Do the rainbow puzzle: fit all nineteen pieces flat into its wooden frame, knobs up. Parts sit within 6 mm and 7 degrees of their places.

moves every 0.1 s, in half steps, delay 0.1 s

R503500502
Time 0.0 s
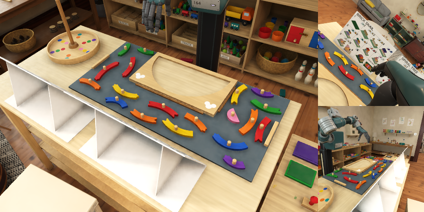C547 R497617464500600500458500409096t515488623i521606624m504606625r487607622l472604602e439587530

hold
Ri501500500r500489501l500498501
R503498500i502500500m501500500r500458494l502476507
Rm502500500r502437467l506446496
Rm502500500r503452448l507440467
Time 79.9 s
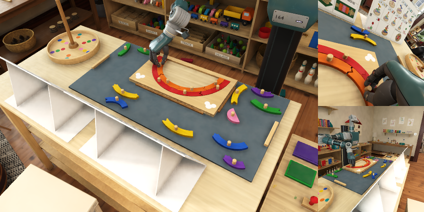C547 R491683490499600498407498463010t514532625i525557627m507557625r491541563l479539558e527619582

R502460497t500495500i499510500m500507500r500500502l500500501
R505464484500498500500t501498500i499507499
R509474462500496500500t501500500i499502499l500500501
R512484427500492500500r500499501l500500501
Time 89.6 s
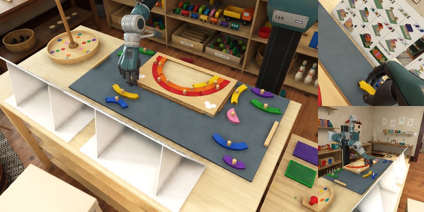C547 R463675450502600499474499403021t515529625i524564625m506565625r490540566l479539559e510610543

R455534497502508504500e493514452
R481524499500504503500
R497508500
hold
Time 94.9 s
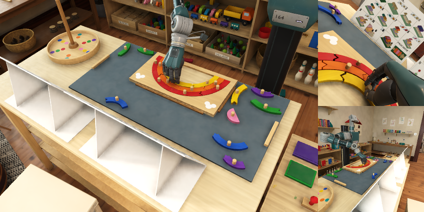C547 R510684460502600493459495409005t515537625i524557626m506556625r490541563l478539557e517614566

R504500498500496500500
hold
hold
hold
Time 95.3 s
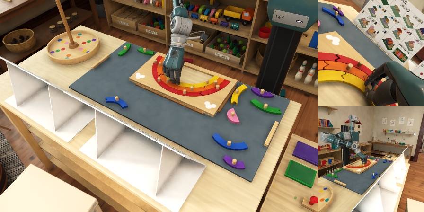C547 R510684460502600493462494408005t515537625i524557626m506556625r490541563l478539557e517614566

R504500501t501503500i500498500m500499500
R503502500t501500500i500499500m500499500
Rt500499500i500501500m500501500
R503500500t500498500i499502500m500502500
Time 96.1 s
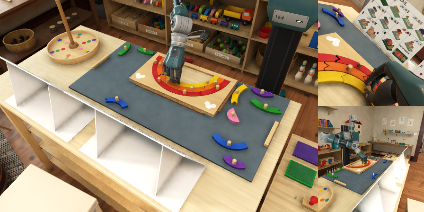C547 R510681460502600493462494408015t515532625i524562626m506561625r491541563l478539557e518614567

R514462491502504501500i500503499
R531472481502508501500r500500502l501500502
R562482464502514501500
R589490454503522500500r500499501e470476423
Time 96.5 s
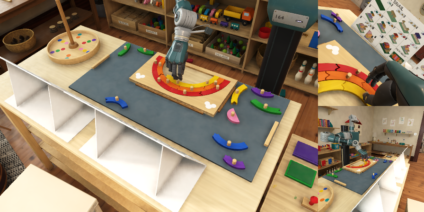C547 R514675457501600494458495409021t515528625i524565625m506565625r491541565l479539559e517613565

R610494449504526501500e465468389
R622496453504528501500
R631498460506530499500
R635500468504530498500e495478325
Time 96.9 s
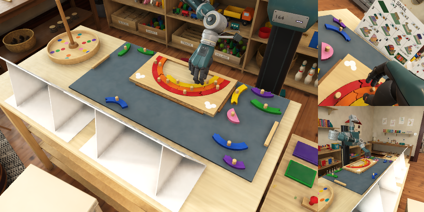C547 R542674446500600497439498421021t515528625i524565625m506565625r491540566l479539559e509606533

R634504477504528498500
R625510486504524501500
R595524493503518500500
R558534498501512498500e530524420
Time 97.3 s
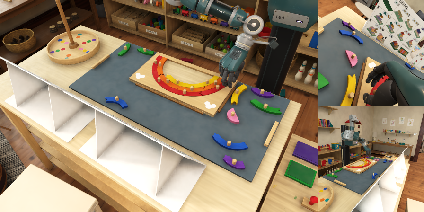C547 R567677443500600500426500432021t515528625i524565625m506565625r491540566l479539559e515607497

R526526502
hold
hold
hold
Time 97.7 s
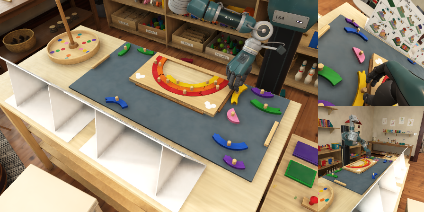C547 R570680443500600500425500434021t515528625i524565625m506565625r491540566l479539559e516609493

R503510500
R503520500
R503526500
R503524500t500505499i500497500m500497500
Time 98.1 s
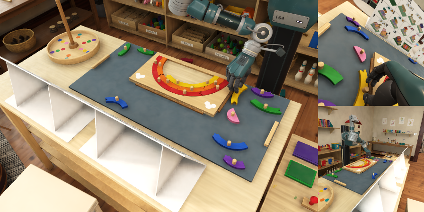C547 R570684443501600500425500434021t515528625i524565625m506565625r491540566l479539559e517611492

R502516501t500507499i500495500m500495500
R502508501i500495500m500495500
Rt500504500i500495500m500495500
R503500500502500501500t500503500i500495500m500495500
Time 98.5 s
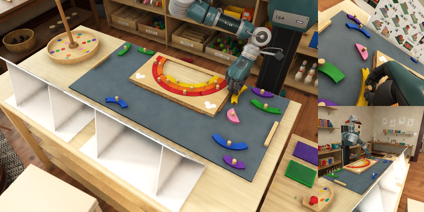C547 R570686443501600500425500434009t515535624i524559625m506559625r491540566l479539559e517613492

Rt500503500i499495500m500495500
Rt500499500i499494500m500495500
Rt501503499i499498499m500499499
R503500502r499500498l500500499
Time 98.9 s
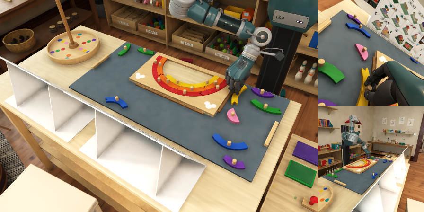C547 R570686443500600500425500434006t515534625i524555626m506555626r491540566l479539559e517613492

Rl500500498
Rr500501498
Rr500501498l500500498
R502488501
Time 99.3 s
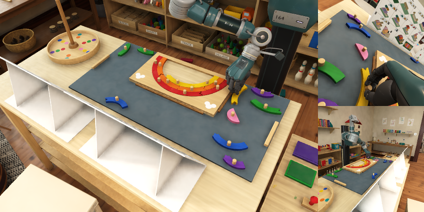C547 R570686443500600501425501434006t515535624i524557626m506556625r490541564l479539558e517613492

R502476501
R503458500e496470509
R500446500e494460515
R486448502500498500500e491466533
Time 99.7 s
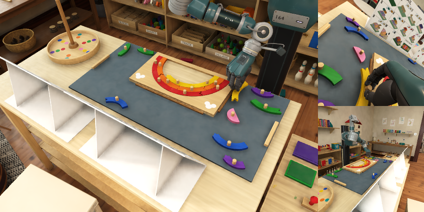C547 R570678443500600500425500434006t515535624i524557626m506556625r490541562l479539557e516607493

R466458505500494500500e480472560
R430472510500488500500e467482608
R399482519500484500500e465494651
R382492532500482500500e476508674
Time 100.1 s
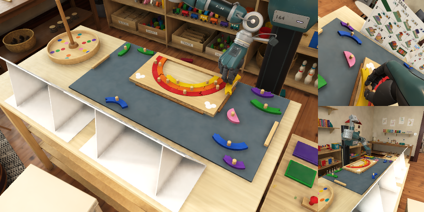C547 R556672445501600501430501428006t515535624i524557626m506556625r490541562l479539557e510603515

R381498539499480502500e492520678
R385500547499480502500e511528670
R390498555500480500500e527534659
R394498566500480500500t499503500
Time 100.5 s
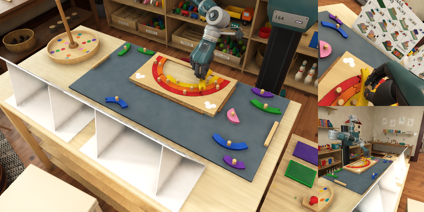C547 R530671455501600501442501419006t515535624i524557626m506556625r490541562l479539557e512609551

R400500575499480502500
R406500583500478503500
R413500590502478501500e564540602
R422500592500480500500e563544586
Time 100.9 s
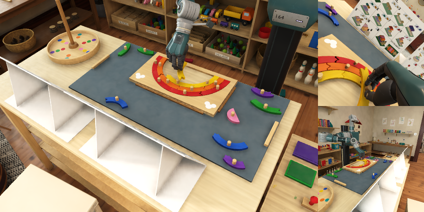C547 R509672472501600501455501411006t514535625i524557625m506556625r490541562l479539557e523617577

R436500587499482502500e556534566
R456514567500488503500e541520545
R475530544502492501500
R490534520t501503499
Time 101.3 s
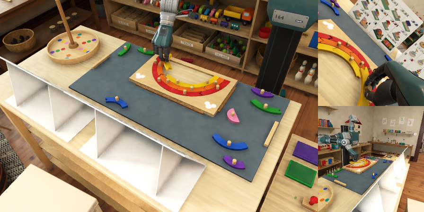C547 R498674486501600500463500407006t514535625i524557625m506557625r490541562l479539557e532622586

R498532506502498501500
R503520500
hold
hold
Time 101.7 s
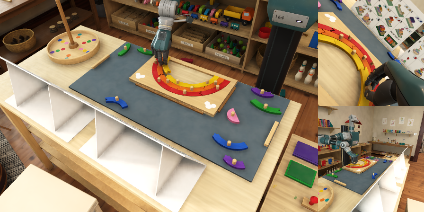C547 R497679487501600500464501407006t514536625i524557625m506557625r490541562l479539557e533622587

hold
R503500500502510497500
R501502498505518494500
R501502498504514495500
hold
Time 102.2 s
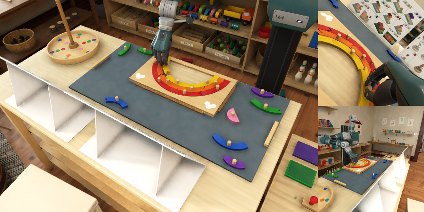C547 R497680487503600502458503409006t514536625i524557625m506556625r490541562l479539557e532621586

R504500501
hold
hold
hold
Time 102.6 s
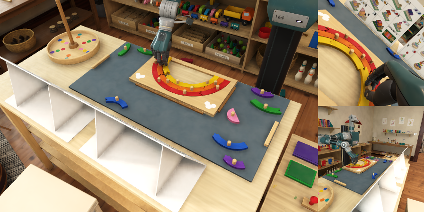C547 R497680487504600503456504410006t514536625i524557625m506557625r490541562l479539557e531621586

hold
R500502500500500497500
R500508500
R503514500
R503514500
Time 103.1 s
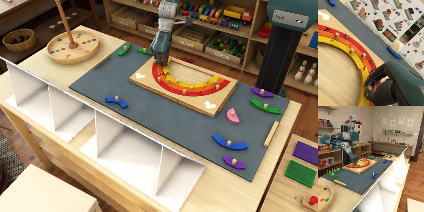C547 R497681487505600502456505410006t514536625i524557625m506557625r490541562l479539557e531621586

R502512501
hold
R503502500
R503500500
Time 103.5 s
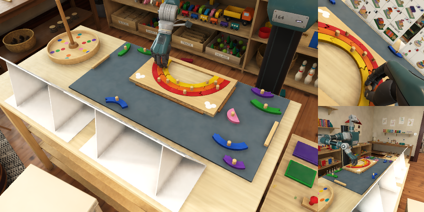C547 R497684487505600502456504410006t514536625i524557625m506557625r490541562l479539557e531621586

hold
hold
R503500500t501502500i500499500
Rt501500500i500499500m500499500
R503500500t500499500i500501500m500501500
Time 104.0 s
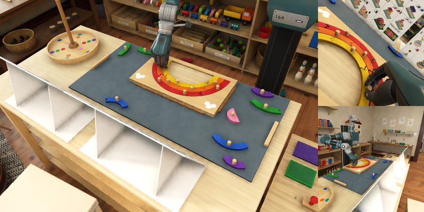C547 R497684487505600502456504410007t514535625i524557626m506556625r490541562l479539557e531620586

Rt500498500i500502500m500502500
R502492501t500498500i500503500m500503500
R502482501t500497500i500504500m500504500
R503468500t500495500i500506500m500506500r500500501l500500501
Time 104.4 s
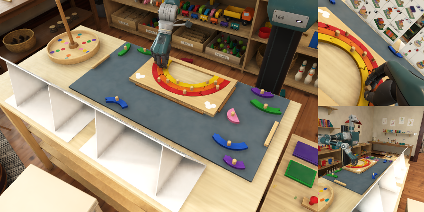C547 R497682487505600502456504410012t514532625i524560626m506560625r490541562l479539557e531621586

R506460499500498500500m500505500r500500502l500500502
R516464489500494500500t501498500e500506500
R531476478500490500500r500500502e493502492
R557486460500480503500l501500501e485494484
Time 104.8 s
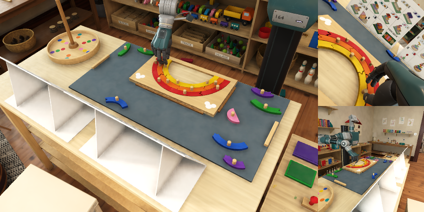C547 R499676486505600502459504409021t514529625i524565626m506564625r490541564l478539558e531621586

R582490444499472502500r500499501e476488472
R598494431499466502500e465482459
R605496426499464502500
R609500424500464500500
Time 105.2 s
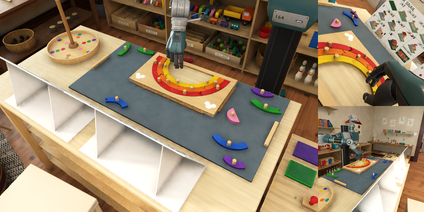C547 R520674472503600503483504402021t515529625i524565626m506565625r490540566l479539559e523617576

R609500424498464499500
R608500425497462500500
R609498427497462500500e459466395
R609498427497462500500e464464384
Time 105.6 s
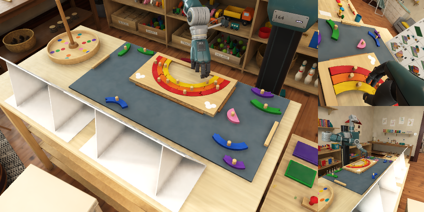C547 R543674456502600503511503401021t515529625i524565626m506565625r490540566l479539559e513610555

R608498425497464500500e474468374
R609500427497464500500
R609498427497464500500
R609498427497462500500
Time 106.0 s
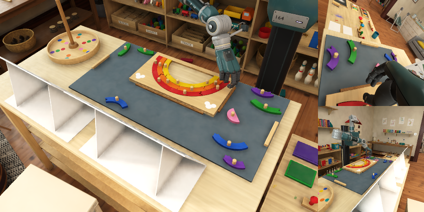C547 R566674440500600502538502408021t515529625i524565626m506565625r490540566l479539559e509604525

R606500427498464499500e520486365
R601502431498466499500
R592508439497468500500
R568524456497476500500
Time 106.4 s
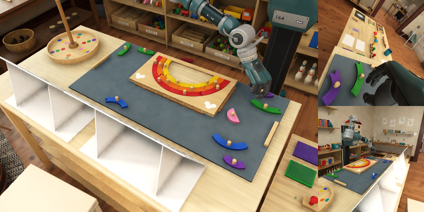C547 R588675425500600502561502421021t515529625i524565626m506565625r490540566l479539559e515603497

R540534473498486499500
R518526489
hold
hold
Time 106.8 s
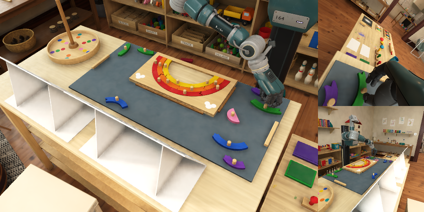C547 R593680421500600501566501425021t515529625i524565626m506565625r490540566l479539559e518606490

hold
R502510501
R500520500
R500526500e501506496
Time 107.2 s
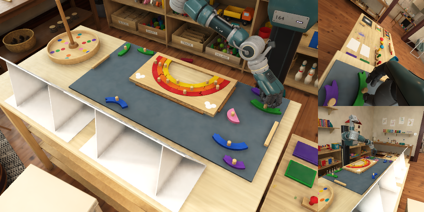C547 R593682421500600501566500424021t515529625i524565626m506565625r490540566l479539559e518608490

R502524501t500505500i500496500m500497500e501506496
R504516501t500507500i500494500m500495500e500508497
R502508501t500507500i500494500m500495500e500508500
Rt500506500i500493500m500495500
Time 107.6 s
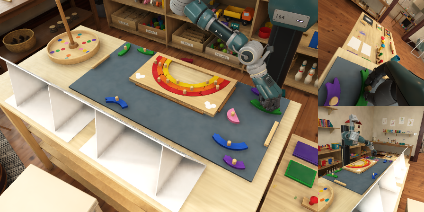C547 R593686421500600501566500425010t515535625i524560626m506560625r490540566l479539559e518609489

R502500501t500506500i500494500m500495500
Rt500503499i500498499m500495500
Rt500505498i499497499m500499499
Ri499498499r500501498l500500499
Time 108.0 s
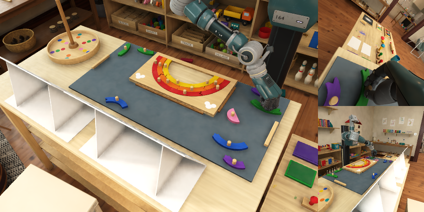C547 R593686421500600501566500425006t515536625i524557626m506557626r490540566l479539559e518609489

Rl500500498
Rm500498499r500501498
hold
R503498500
R503490500
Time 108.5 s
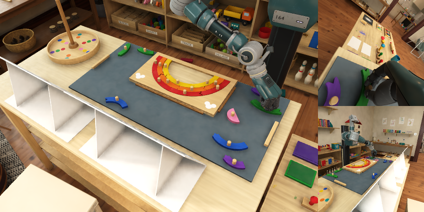C547 R593686421500600501566501424005t515537625i524557626m506558625r490541563l479539557e518609489

R503476500
R503458502
R500444503
R490448510500504500500
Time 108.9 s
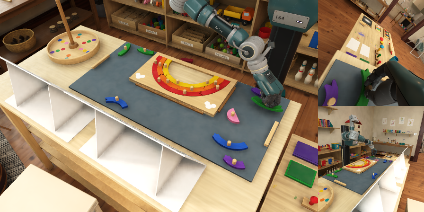C547 R593678421500600501566501424005t515537625i524557626m506558625r490541563l479539557e518605491

R475458521500508500500
R443472543500516500500e474482575
R416484562500526500500e468488611
R401492573500530500500
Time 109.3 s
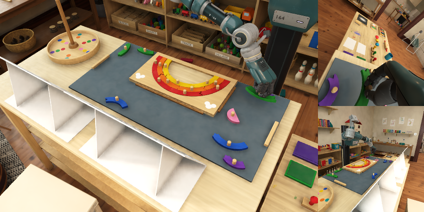C547 R581672430501600500556500417005t515537625i524557626m506558625r490541563l479539557e512601508

R396498580502532501500
R393500580502534501500
R392500582502534501500e505524655
R390500581502532501500t502504499r500500499l500500499e520528647
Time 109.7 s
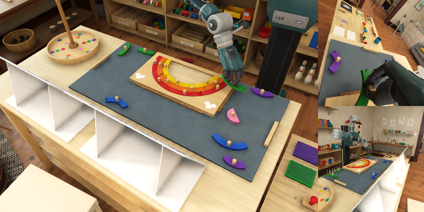C547 R557671447501600500533500406005t515537625i524557626m506558625r490541563l479539557e510606540

R393502580502532501500e532538641
R392502582502534501500e546544633
R390500581502534501500
R390500581500534500500
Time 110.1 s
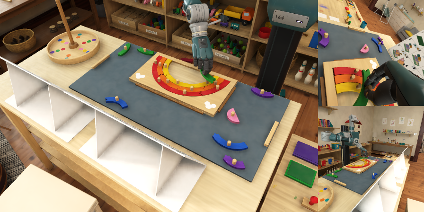C547 R533671464501600500509500400005t516537625i524557626m506558625r490541562l478539556e519614569

R392500579500532500500
R398500577502530501500e553536569
R410502568502528501500
R434514548500522503500
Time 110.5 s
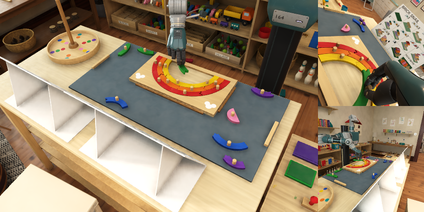C547 R510672480501600500486500401005t516537625i524557626m506558625r490541562l478539556e530621584

R460524530502514501500t499504499
R485518514
R498506503
hold
